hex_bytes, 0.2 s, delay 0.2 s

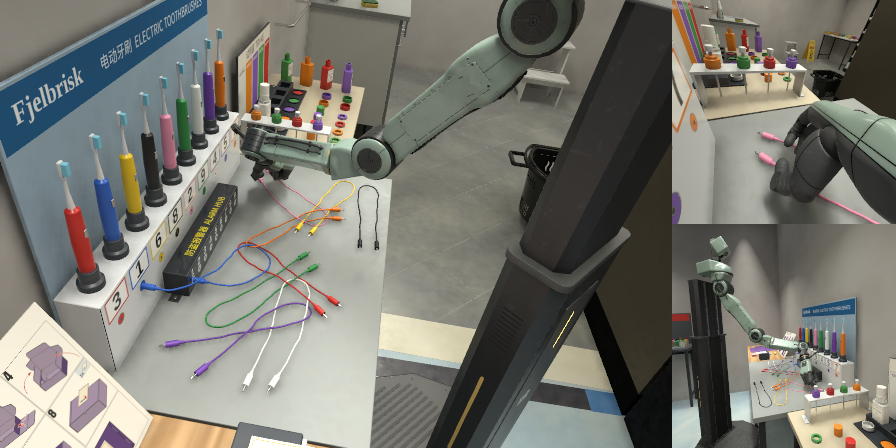R -125 808 1280, -31 89 33, 74 0 68, 11, tips 22 35 129, 23 79 130, 8 52 90, -13 49 79. Base. Camera 844, 7 60 80, 99 -11 0

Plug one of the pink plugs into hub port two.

8077FF7F7800800800E70800800800800800800800800800800800800800800800
